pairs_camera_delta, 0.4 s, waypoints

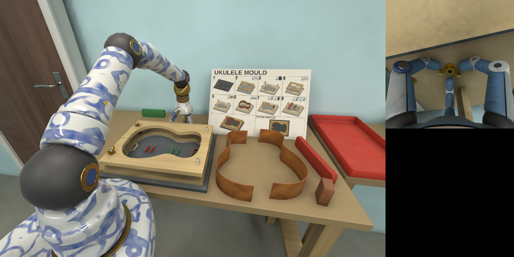R -39 -1 914, 4 86 51, -58 -40 71, 38, tips 0 -27 133, 24 13 132, -24 14 132. Base. Camera 463, -4 -86 -51

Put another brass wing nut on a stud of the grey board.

position x=+0 y=+1 z=+1 grip=-13 thumb thumb_x=+0 thumb_y=+6 thumb_z=+0 index index_x=-7 index_y=-4 index_z=+0 middle middle_x=+7 middle_y=-4 middle_z=+0
